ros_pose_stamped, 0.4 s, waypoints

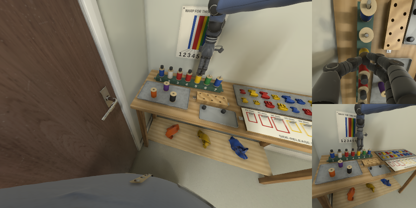R 847 -91 128, -7 0 -100, -100 3 7, 10, tips 0 -15 175, 15 16 177, -15 17 177. Base. Camera 129 18 542, 63 18 -76, 28 -96 0
pose: {position: {x: 0.8466, y: -0.0913, z: 0.1282}, orientation: {x: 0.698, y: -0.716, z: -0.022, w: 0.024}}
gripper: {position: 0.0096}
thumb: {thumb_x: 0.0000, thumb_y: -0.0155, thumb_z: 0.1745}
index: {index_x: 0.0152, index_y: 0.0162, index_z: 0.1772}
middle: {middle_x: -0.0152, middle_y: 0.0170, middle_z: 0.1769}
base: {forward: 0.0000, left: 0.0000, turn_left: 0.000}

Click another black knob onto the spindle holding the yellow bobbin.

pose: {position: {x: 0.8467, y: -0.0913, z: 0.1403}, orientation: {x: 0.698, y: -0.715, z: -0.021, w: 0.024}}
gripper: {position: 0.0000}
thumb: {thumb_x: 0.0000, thumb_y: 0.0089, thumb_z: 0.1623}
index: {index_x: 0.0152, index_y: -0.0036, index_z: 0.1684}
middle: {middle_x: -0.0152, middle_y: -0.0044, middle_z: 0.1683}
base: {forward: 0.0001, left: -0.0001, turn_left: 0.000}
